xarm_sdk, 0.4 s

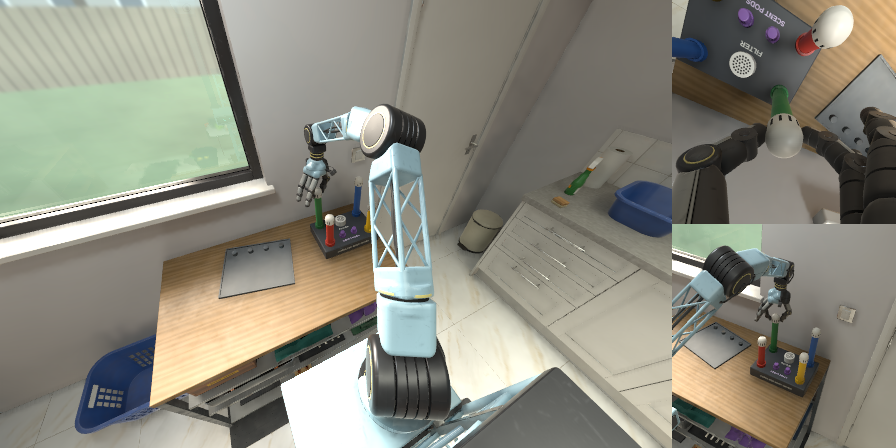R 855 -138 298, -2 6 -100, -43 90 6, 36, tips 0 -31 175, 30 98 175, 0 28 177, -30 94 177. Base. Camera 15 167 938, 65 -31 -69, -43 -90 0
arm.set_servo_cartesian([855.2, -137.9, 298.1, 176.6, 0.4, -154.8])
arm.set_gripper_position(203)
arm.move_thumb(0.0, -31.3, 174.8)
arm.move_index(30.3, 98.4, 175.2)
arm.move_middle(0.0, 28.3, 177.2)
arm.move_ring(-30.3, 94.2, 176.6)
base.move(0.0, 0.0, 0.0)

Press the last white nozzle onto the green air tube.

arm.set_servo_cartesian([855.4, -137.9, 297.9, 176.5, 0.5, -154.7])
arm.set_gripper_position(134)
arm.move_thumb(0.0, -32.4, 174.8)
arm.move_index(30.3, 98.0, 175.4)
arm.move_middle(0.0, 27.5, 177.3)
arm.move_ring(-30.3, 94.1, 176.7)
